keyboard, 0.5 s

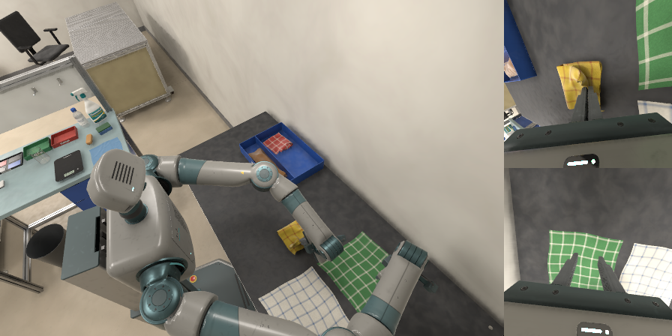R 342 1031 269, 0 100 0, -86 0 -51, 49. L 79 1113 476, -28 84 47, 37 54 -76, 3. Base. Camera 1150, -10 77 63, 99 13 0

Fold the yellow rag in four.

L> d2 f1 s4 z3
